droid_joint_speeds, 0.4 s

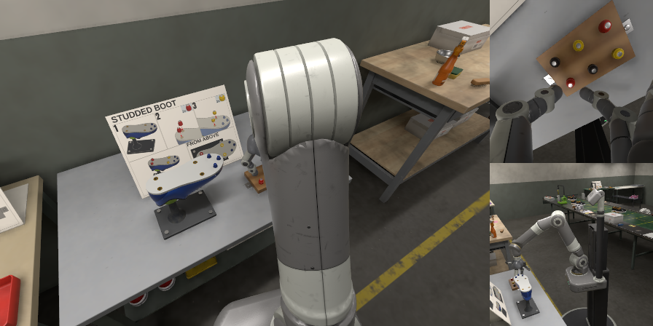R joints -20 18 -30 112 -5 60 79, 540 -57 80, 2 0 -100, -37 -93 0, 27, tips 0 -27 176, 30 122 160, 0 24 178, -30 125 157. Torso joints 603. Base. Head -14 46. Camera 18 137 694, 68 -17 -72, -24 -97 0

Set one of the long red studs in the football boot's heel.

[0.00, 0.02, 0.00, -0.02, -0.01, 0.04, 0.03, 0.82, 0.000, 0.000, 0.000, 0.000, 0.000, 0.000, 0.000, 0.000, 0.000, 0.000, 0.000, 0.000, 0.000, 0.000, 0.000, 0.000, 0.00, 0.00]
